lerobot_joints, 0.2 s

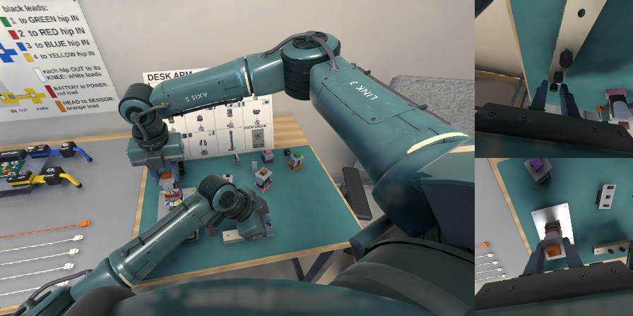R joints 93 20 -105 85 -87 77 -96, 494 -65 141, 1 -1 -100, -34 -94 1, 35. L joints 43 -10 -76 75 59 -67 144, 301 -247 38, -19 -54 -82, 94 -34 1, 24. Torso joints 374. Base. Head -30 45. Camera 98 -41 563, 61 -35 -71, -50 -87 0
{"right_j1.pos": 92.7, "right_j2.pos": 20.0, "right_j3.pos": -104.7, "right_j4.pos": 84.9, "right_j5.pos": -87.0, "right_j6.pos": 76.8, "right_j7.pos": -95.9, "right_grip.pos": 32, "left_j1.pos": 43.4, "left_j2.pos": -10.4, "left_j3.pos": -75.8, "left_j4.pos": 75.4, "left_j5.pos": 59.2, "left_j6.pos": -66.9, "left_j7.pos": 143.7, "left_grip.pos": 21, "t1.pos": 374.3, "forward.pos": 0.0, "left.pos": 0.0, "turn_left.pos": 0.0, "pan.pos": -29.9, "tilt.pos": 45.0}

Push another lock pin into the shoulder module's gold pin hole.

{"right_j1.pos": 91.8, "right_j2.pos": 19.7, "right_j3.pos": -105.5, "right_j4.pos": 84.4, "right_j5.pos": -87.7, "right_j6.pos": 76.0, "right_j7.pos": -95.8, "right_grip.pos": 0, "left_j1.pos": 43.4, "left_j2.pos": -10.2, "left_j3.pos": -75.7, "left_j4.pos": 75.6, "left_j5.pos": 59.3, "left_j6.pos": -67.0, "left_j7.pos": 143.7, "left_grip.pos": 0, "t1.pos": 373.3, "forward.pos": 0.0, "left.pos": -0.1, "turn_left.pos": 0.0, "pan.pos": -29.8, "tilt.pos": 45.0}
